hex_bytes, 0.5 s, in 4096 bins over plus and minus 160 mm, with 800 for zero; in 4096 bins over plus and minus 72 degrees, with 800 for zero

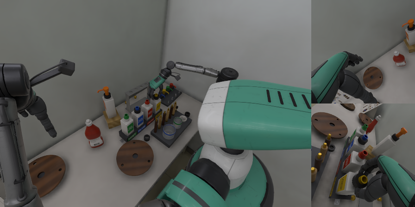R 40 617 717, 0 100 -1, -85 0 -52, 35, tips 14 17 124, 24 68 126, 7 67 126, -10 40 66, -21 39 60. L -289 328 254, 1 100 1, 74 0 -67, 96, tips 15 12 123, 21 -106 124, 4 -106 125, -13 -107 122, -28 -104 102. Base. Camera 800, 5 69 72, 100 -7 0

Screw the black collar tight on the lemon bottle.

7F47E48017FA7EED06DC88158D67D97F278E7E67F47BA7DC8018007DB80A80D7E5800800800800800800000800800800800800800800800800800800800800800800800800800
